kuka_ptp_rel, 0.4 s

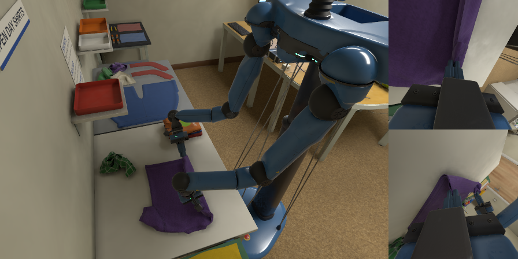R joints 25 4 78 45 -104 112, 416 -201 51, -1 76 -65, -72 45 54, 3. L joints -13 15 77 8 -111 -75, 440 99 58, -34 -6 -94, -94 1 34, 4. Torso joints 751. Base. Camera 650 606 1023, -25 -69 -68, -95 32 3

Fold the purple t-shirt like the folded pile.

R: PTP_REL {A1 -0.52, A2 1.66, A3 -3.37, A4 0.05, A5 1.66, A6 15.11}
R: GRIP(0.0)
L: PTP_REL {A1 0.37, A2 3.06, A3 -6.72, A4 -0.09, A5 2.52, A6 -0.75}
L: GRIP(2.8)
